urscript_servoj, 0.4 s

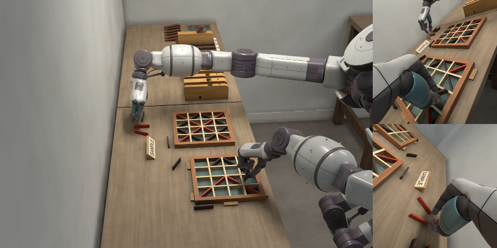R joints 123 26 -78 29 121 -78 -87, 1020 -272 55, 20 8 -98, 12 99 11, 5, tips 22 40 154, 24 76 155, 9 54 93. L joints 151 64 -116 136 68 -46 48, 599 130 55, 4 -9 -99, -82 57 -9, 0, tips 21 -47 153, 25 -69 155, 9 -55 83. Torso joints 301. Base. Camera 898 1373 1109, -5 -83 -55, -100 7 -2
servoj([2.1510, 0.4539, -1.3601, 0.5039, 2.1108, -1.3608, -1.5231]) # right
rq_move(244) # right
set_thumb([0.022, 0.040, 0.154]) # right
set_index([0.024, 0.076, 0.155]) # right
set_middle([0.009, 0.054, 0.093]) # right
servoj([2.6269, 1.1201, -2.0209, 2.3716, 1.1816, -0.8022, 0.8390]) # left
rq_move(255) # left
set_thumb([0.021, -0.047, 0.153]) # left
set_index([0.025, -0.069, 0.155]) # left
set_middle([0.009, -0.055, 0.083]) # left
set_torso([0.301])
set_base([0.000, 0.000, 0.0000])

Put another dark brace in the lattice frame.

servoj([2.1510, 0.4555, -1.3604, 0.5078, 2.1106, -1.3593, -1.5215]) # right
set_thumb([0.021, 0.040, 0.154]) # right
servoj([2.6088, 1.1271, -2.0297, 2.3372, 1.2823, -0.7573, 0.7410]) # left
set_thumb([0.022, -0.050, 0.152]) # left
set_index([0.025, -0.065, 0.154]) # left
set_middle([0.009, -0.054, 0.084]) # left
